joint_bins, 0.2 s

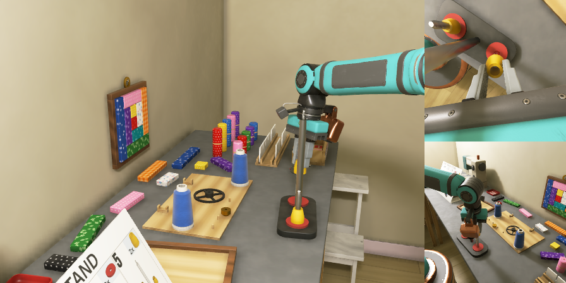R joints 31 -11 113 9 80 79, 484 -214 142, 5 15 -99, 93 -38 0, 26. Base. Camera 30 867 572, 54 -78 -31, -82 -57 0

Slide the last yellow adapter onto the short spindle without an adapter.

128 129 134 128 122 127 45 128 128 128
